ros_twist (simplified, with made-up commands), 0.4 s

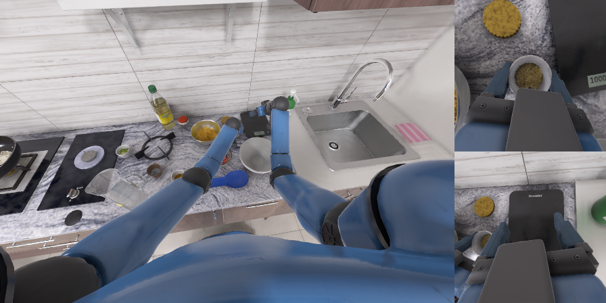R 734 -310 115, 66 9 -74, 14 -99 0, 86. L 702 -166 21, 55 -19 -81, -34 -94 0, 69. Base. Head -10 56. Camera 101 -13 713, 55 -10 -83, -17 -98 0

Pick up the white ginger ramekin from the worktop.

right_twist: {linear: {x: 0.000, y: 0.000, z: 0.000}, angular: {x: 0.00, y: 0.00, z: 0.00}}
right_gripper: {position: 0.086}
left_twist: {linear: {x: 0.000, y: 0.005, z: 0.143}, angular: {x: 0.00, y: 0.00, z: 0.00}}
left_gripper: {position: 0.059}
cmd_vel: {linear: {x: 0.000, y: 0.000}, angular: {z: 0.000}}
head: {pan: 0.00, tilt: 0.00}
